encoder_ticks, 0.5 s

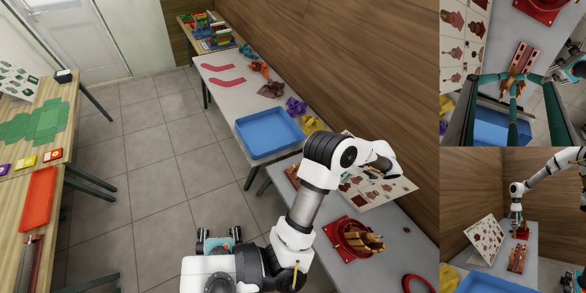R joints 141 11 110 103 46 59 -17, 396 -626 225, 0 0 -100, -25 97 0, 6, tips 0 -14 199, 5 4 198, -5 4 197. Torso joints 293. Base. Camera 118 -11 1047, 52 -1 -85, -3 -100 0
3647,2168,3304,3220,2567,2717,1860,6,0,-14,199,5,4,198,-5,4,197,293,0,0,2048

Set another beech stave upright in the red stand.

3688,2285,3187,3211,2548,2711,1831,5,0,6,192,1,-11,193,-1,-10,193,294,0,0,2048
